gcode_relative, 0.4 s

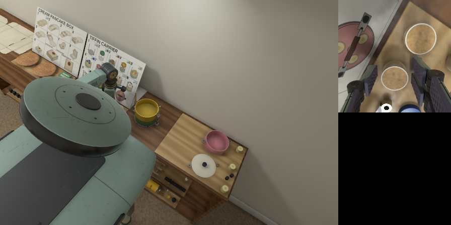R 541 313 40, -1 0 -100, -86 -51 1, 52. Base. Camera -34 -275 1037, 57 21 -79, 52 -84 15

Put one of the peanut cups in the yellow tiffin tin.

G91 G1 X0.0 Y0.1 Z-3.6 A0.0 B0.0 C0.0 S35.2
